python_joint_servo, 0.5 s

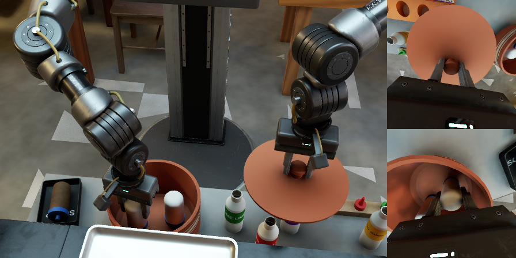R joints 74 3 -92 57 -78 -12 156, 577 -74 86, 0 0 -100, -24 -97 0, 43. L joints 105 33 -117 98 -70 10 147, 544 272 240, 0 0 -100, -11 -99 0, 33. Torso joints 696. Base. Camera 1115 124 963, -67 -8 -74, -11 99 0
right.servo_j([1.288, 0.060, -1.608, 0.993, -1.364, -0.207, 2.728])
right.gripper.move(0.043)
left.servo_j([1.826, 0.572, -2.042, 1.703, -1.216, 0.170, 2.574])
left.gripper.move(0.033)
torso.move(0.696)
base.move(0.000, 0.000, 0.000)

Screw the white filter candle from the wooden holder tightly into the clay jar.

right.servo_j([1.283, 0.062, -1.609, 0.991, -1.360, -0.210, 2.732])
right.gripper.move(0.058)
left.servo_j([1.832, 0.572, -2.039, 1.707, -1.220, 0.174, 2.577])
left.gripper.move(0.000)
